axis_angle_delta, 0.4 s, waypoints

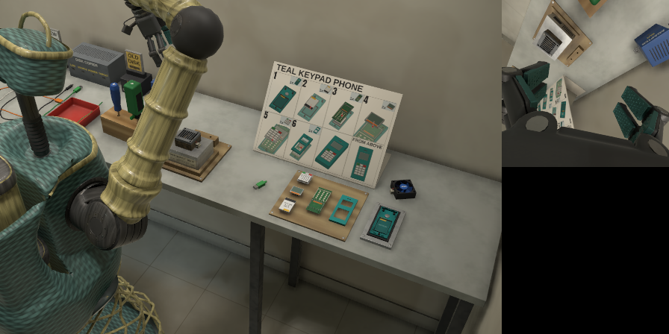R 563 49 315, 22 -27 -94, 78 63 0, 110. Base. Camera -521 -1081 1192, 61 45 -65, 60 -80 1

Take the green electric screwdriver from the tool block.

position: -4.7 3.8 -2.4; rotation: 0.43 0.27 -0.86 20.6; gripper: 8.6
base: 0.0 0.0 0.0
